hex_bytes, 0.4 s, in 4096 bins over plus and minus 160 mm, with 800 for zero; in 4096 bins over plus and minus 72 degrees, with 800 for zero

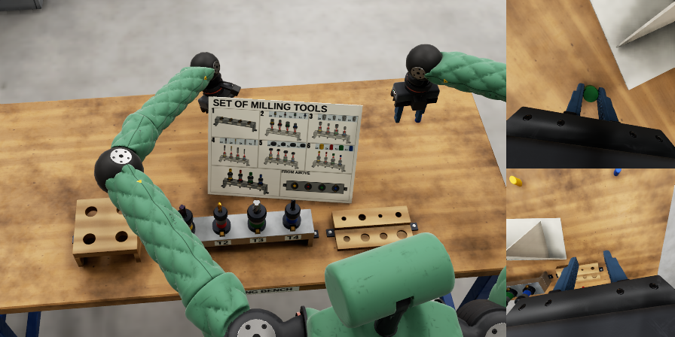R 416 1374 1132, 0 100 0, 99 0 13, 47. L -86 1607 1300, 28 93 -25, -67 0 -74, 25. Base. Camera 2426, 0 82 57, 100 0 0

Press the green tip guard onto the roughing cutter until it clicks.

8017FE8008008008009249507FA4CF800800800FFE800800800
